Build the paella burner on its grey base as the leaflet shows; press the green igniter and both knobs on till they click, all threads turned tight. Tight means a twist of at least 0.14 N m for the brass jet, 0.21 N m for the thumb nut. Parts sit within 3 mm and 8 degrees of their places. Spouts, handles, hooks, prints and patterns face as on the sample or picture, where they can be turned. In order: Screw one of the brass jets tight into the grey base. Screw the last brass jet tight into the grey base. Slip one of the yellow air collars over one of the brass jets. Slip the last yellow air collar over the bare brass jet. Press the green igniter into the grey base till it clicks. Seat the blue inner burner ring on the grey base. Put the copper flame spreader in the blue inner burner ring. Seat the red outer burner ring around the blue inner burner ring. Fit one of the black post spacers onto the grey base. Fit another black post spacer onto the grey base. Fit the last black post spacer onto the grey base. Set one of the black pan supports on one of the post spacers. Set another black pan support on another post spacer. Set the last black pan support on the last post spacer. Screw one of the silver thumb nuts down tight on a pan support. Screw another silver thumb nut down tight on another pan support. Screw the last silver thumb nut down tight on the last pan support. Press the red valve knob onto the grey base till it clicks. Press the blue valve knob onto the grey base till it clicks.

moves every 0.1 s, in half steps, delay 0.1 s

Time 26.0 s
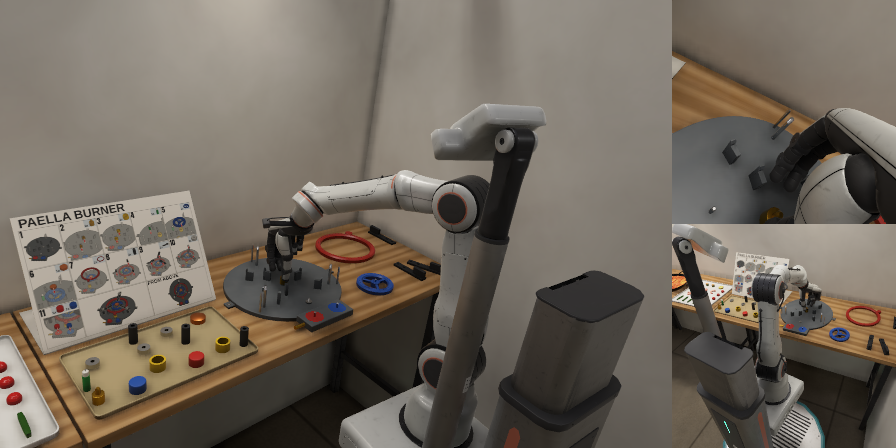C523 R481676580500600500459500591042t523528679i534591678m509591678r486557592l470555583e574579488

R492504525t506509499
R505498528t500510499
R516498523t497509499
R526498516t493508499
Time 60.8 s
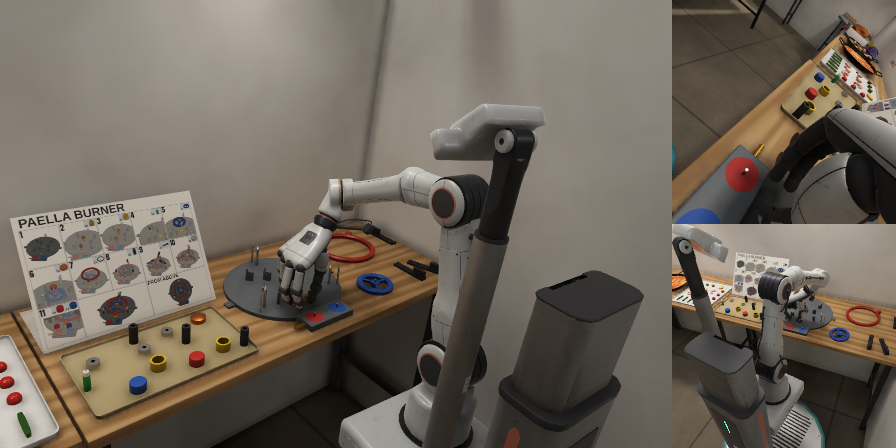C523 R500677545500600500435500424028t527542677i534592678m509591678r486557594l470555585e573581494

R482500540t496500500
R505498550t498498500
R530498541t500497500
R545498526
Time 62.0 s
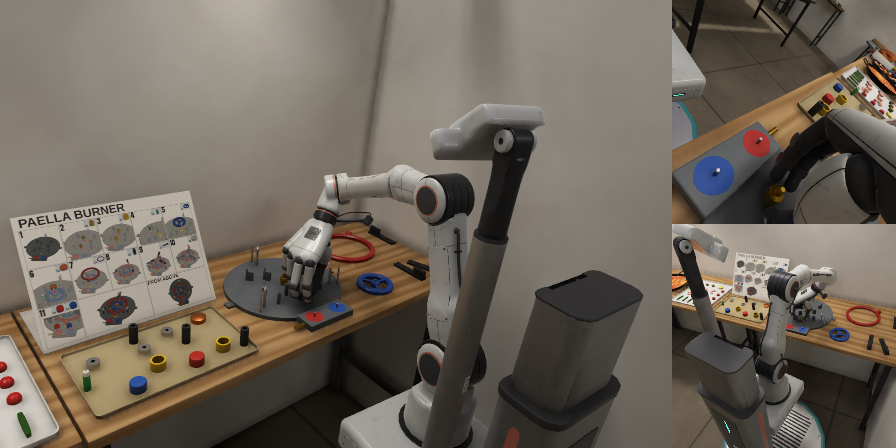C523 R505678556500600500451500413029t521541676i534592678m509592678r486557594l470555585e569583503

hold
R502500498t500504500i500494500m500495500
R502502498500502500500
Rt500504500i500494500m500495500
R502500500t500504501i500494500m500495500
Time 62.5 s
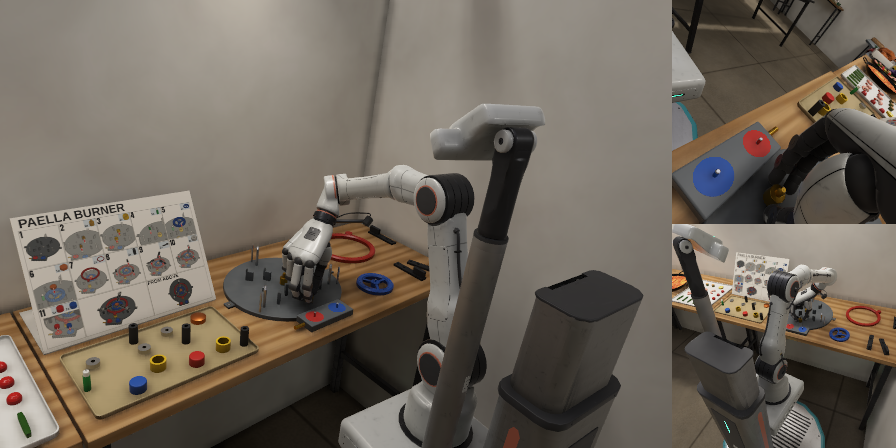C523 R505679555500600500450500413021t521544676i534587678m509587678r486557594l470555585e569583503

Ri499499500m500495500
Rt500504500m500495500
Ri499500499m500495500
Rt501509497i499493498m500496498r500501499
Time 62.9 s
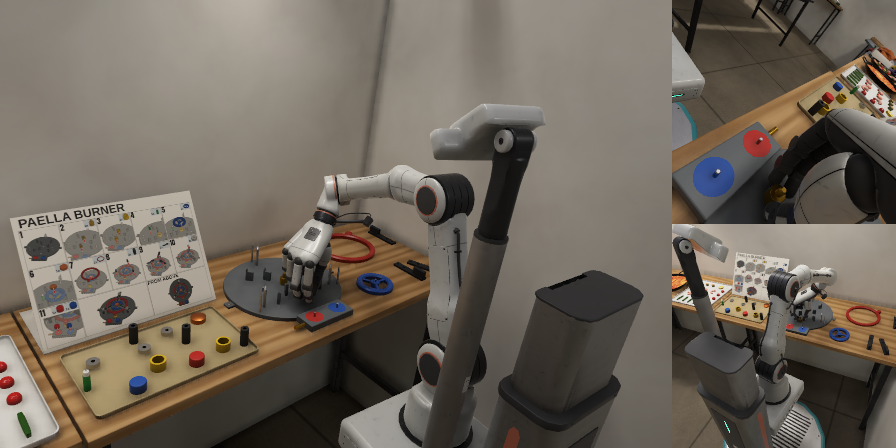C523 R505679555500600500450500413016t521548677i534587679m509582679r486557594l470555585e569583503

R502498500500502500500t502523492i498485495m500490494r500501496l501501497
R502498500500504500500t503531488i497481494m499486492r500500496l501501496
R502498500500512500500r500500496
R502498500500524500500m499488495r500500496l501501496
R504498500502534502500m500489495r500500496
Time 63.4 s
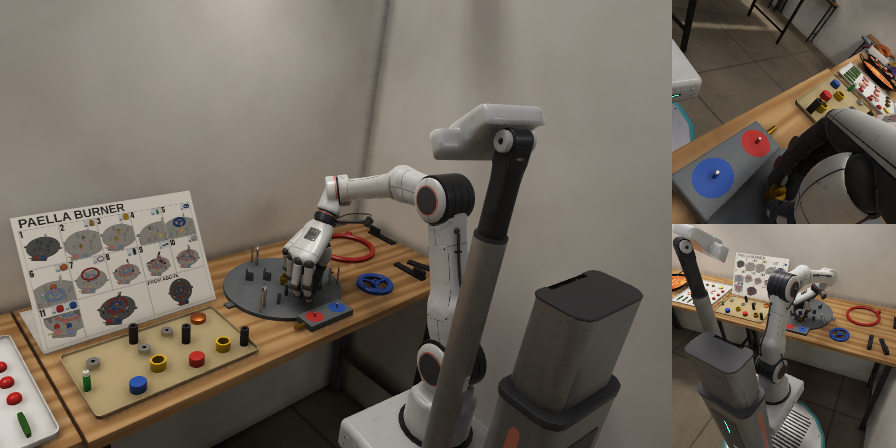C523 R505679556500600499447500415011t520550676i534585678m508580677r486557590l470556581e570583503

R504498500502540502500t505529489r500501496l501501497
R502498500502540502500r500501496l500501497
R502500500500534500500t507533487i496481493m499487493r500501496l500501497
R502500500500520500500t507535486i496480493m499485493r499501496l500501497
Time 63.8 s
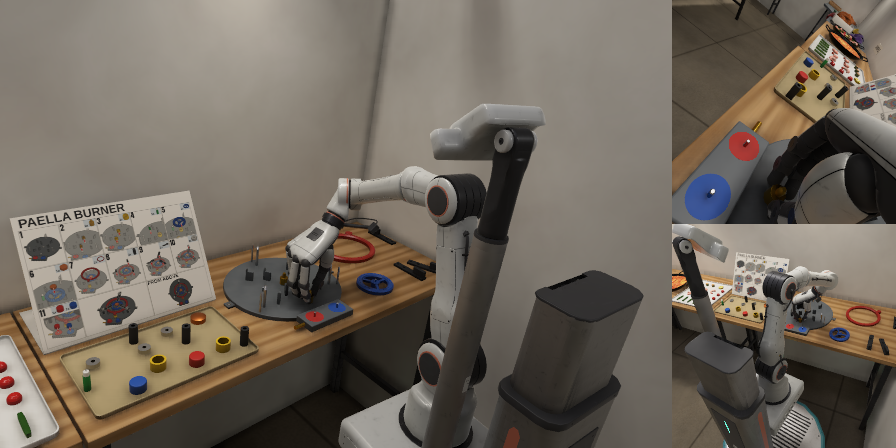C523 R506679556500600499426500433011t519550676i535584678m509580677r486558585l470557577e574581497

R502498500502508500500t509537484i495480492m499484492r499501497l500501497
Rt510541482i495478491m499482491r499501497
Rr500502498l500501498
R500498500500502500500
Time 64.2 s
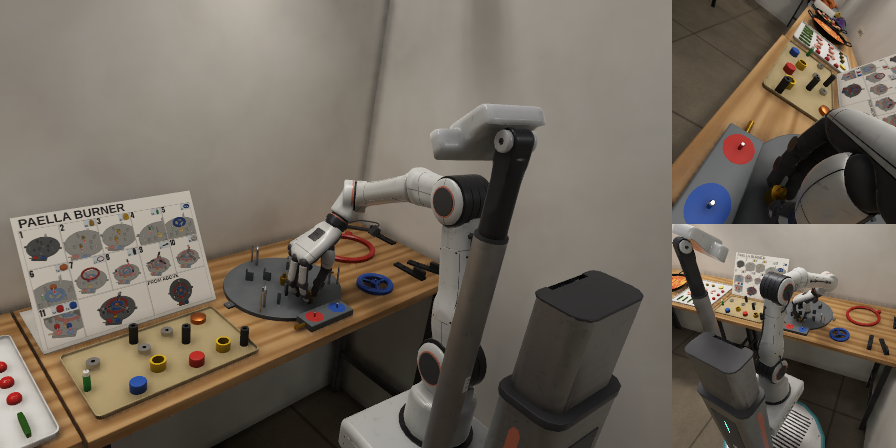C523 R506679555500600500420500440010t518551676i535583678m508580677r486559581l469559573e576580494

R500498500500510500500t511540482i494477491m501486493r500502499
R500500498502520500500
R502500498502528500500
R502500498500532502500
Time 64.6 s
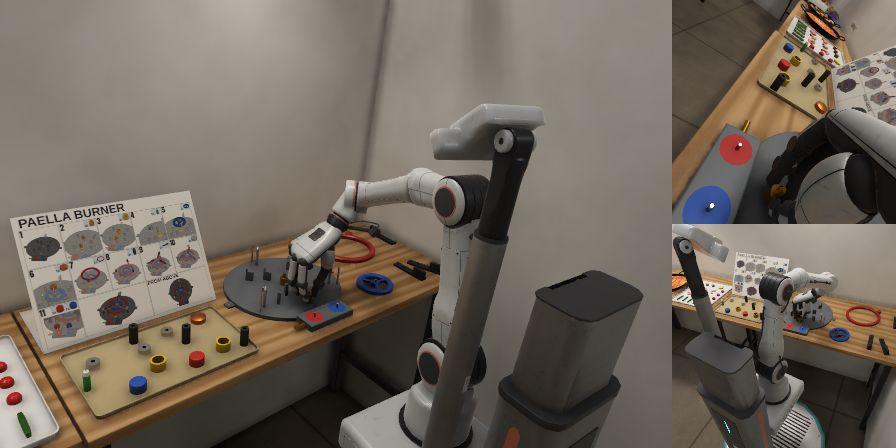C523 R506679556500600500416500446008t518551676i536583678m508577676r486561579l469560572e577580493

R502500498500532502500i493476490
R502500498502526500500
R502500498502516500500t513540482
hold
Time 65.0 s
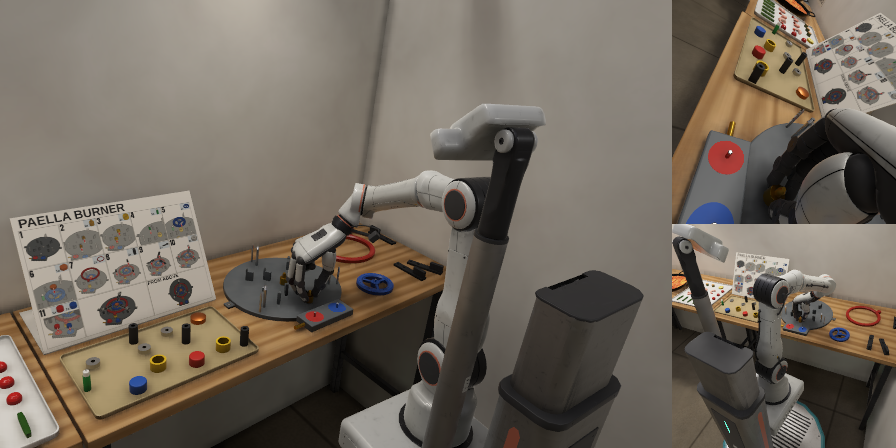C523 R506679556500600499406499465008t517551676i534584679m509578676r486561579l469560572e580579487

hold
R502500498502510500500
R502500498500522500500t514541482m499486493
R502500498500528500500
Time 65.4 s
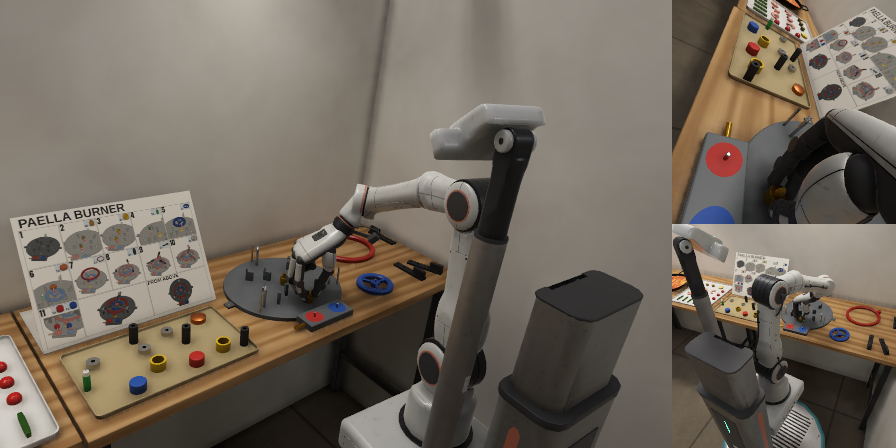C523 R506679556499600500404499472008t517551676i534584679m509578676r486561579l469560572e582578484

R502500498500532500500
R502500498502530500500t516540482i495474489m500488494
R502500498502526500500
R502500498502516500500t518540482
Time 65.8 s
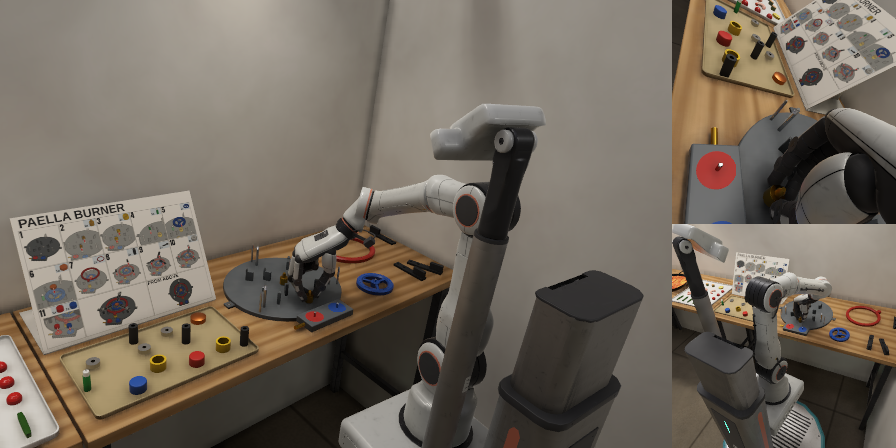C523 R506679556499600500400499493008t516552675i533584679m508577676r486561579l469560572e585578478

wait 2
Rt514531487i497480492m499491495
Rt505511497i499493498m500497499
R502498498t500499500i500501500m500501500
Rt500499500i499501500
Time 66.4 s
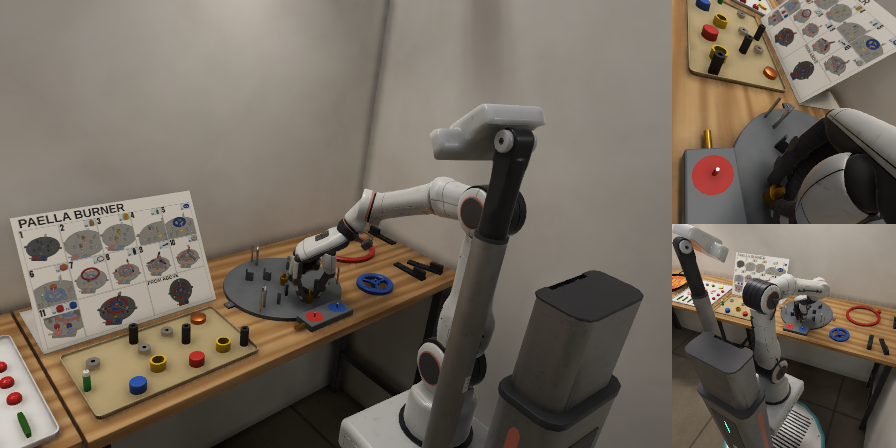C523 R506679556499600500400499497009t516551676i534585679m509577676r486561579l469560572e585578477

Rt500498500i499502500m500502500
Rt501498500i499502500m500502500
Rt502495500i500504499m500508500r500499502l500499502
Rt504492500i500507499m500513501r500496505
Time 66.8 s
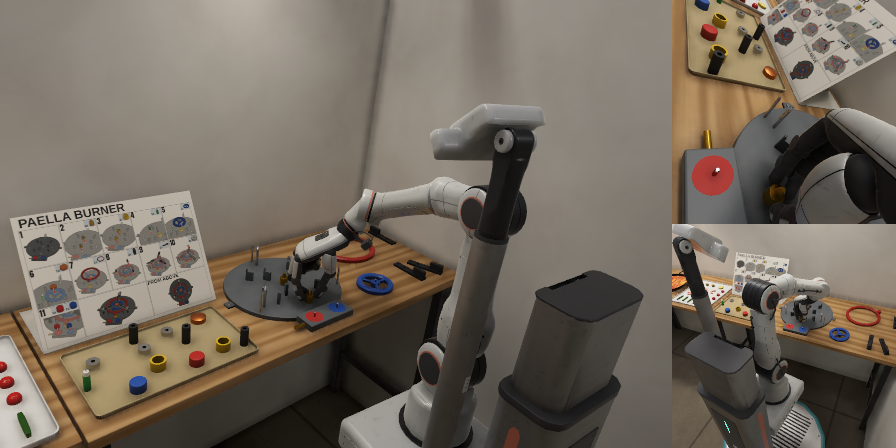C523 R506679556500600500400500498016t516547676i533589679m509581676r486560580l469559572e586578477

Ri500505499m500514501r500497508l501497507
Rt503496501i500501500m500507501r500499506l501498504
Rt502499501m500501501r500500504l501498507
R502490500r500500503l501499506
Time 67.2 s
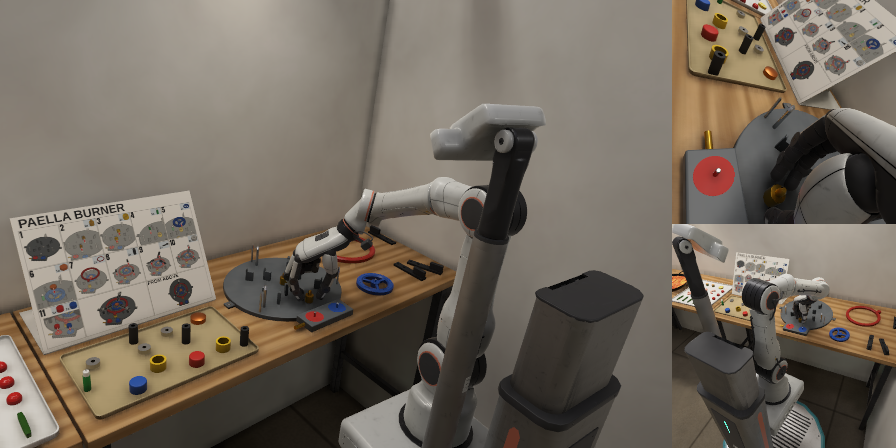C523 R506679555500600500400500498031t520541676i533593678m509594677r486558587l469557578e586578476

R502480500m500498500r500500503l501499506
R500466500r500500503l500500503
R500458500r500500503l500500501
R502462500r500500503
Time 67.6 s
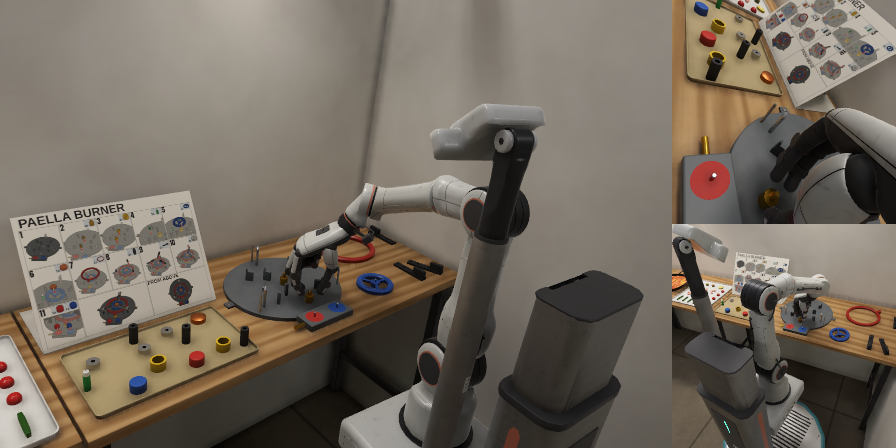C523 R506672555499600500400499498030t521541677i533592678m509592678r486557592l469555584e587578474

R502474500
R500488500
hold
hold
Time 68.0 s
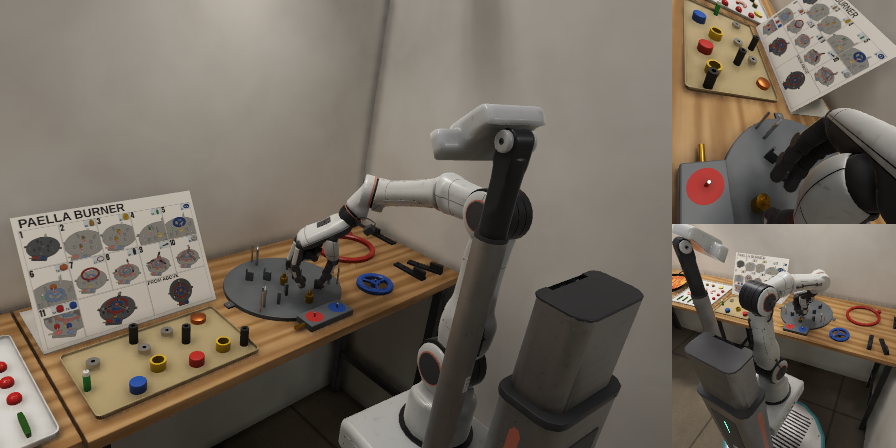C523 R506669556499600500400499498030t521541677i533592678m509592678r486557594l469555584e587578474

hold
Rt501500500
Rt500494501i500508502m500495497
Rt500477503i497526504m498479480
Rt500458502i496542502m499471455
Rt501454498i492544496m500481444
